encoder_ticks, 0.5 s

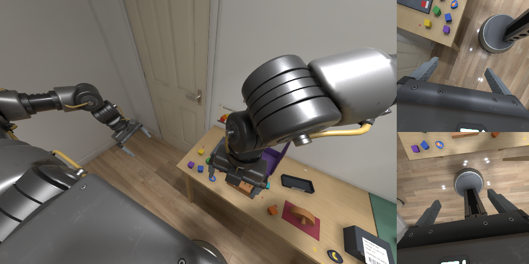R joints 121 -6 -91 122 -69 23 -138, 315 34 461, 0 0 -100, 0 -100 0, 110. L joints 12 96 -25 116 -59 15 26, 362 489 325, 15 -36 -92, -99 -3 -15, 110. Torso joints 909. Base. Camera 122 39 828, 63 33 -70, 47 -88 0
3424,1979,1007,3434,1267,2312,477,110,2190,3140,1763,3369,1378,2224,2347,110,909,0,0,2048

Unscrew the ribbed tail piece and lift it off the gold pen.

3426,1980,1009,3433,1267,2316,476,110,2411,3002,1538,3377,1388,2207,1839,110,908,0,0,2048
